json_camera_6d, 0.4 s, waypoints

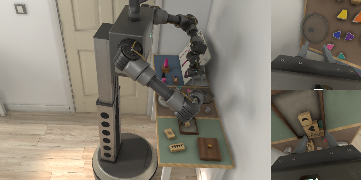R 326 172 1730, -2 50 86, -100 -4 0, 61. L 452 -58 1894, 30 77 56, -95 22 21, 47. Base. Camera 1285, 3 -76 -65
{"right": {"position": [0.326, 0.172, 1.730], "rotation": [-0.038, 0.863, -0.504, -0.999, -0.042, 0.003], "gripper": 0.061}, "left": {"position": [0.452, -0.058, 1.894], "rotation": [-0.037, 0.594, -0.803, -0.953, 0.222, 0.208], "gripper": 0.047}, "base": [0.000, 0.000, 0.000]}

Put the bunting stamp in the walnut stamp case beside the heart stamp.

{"right": {"position": [0.318, 0.162, 1.692], "rotation": [-0.014, 0.827, -0.562, -1.000, -0.027, -0.014], "gripper": 0.098}, "left": {"position": [0.452, -0.058, 1.894], "rotation": [-0.037, 0.594, -0.803, -0.952, 0.222, 0.208], "gripper": 0.047}, "base": [0.000, 0.000, 0.000]}
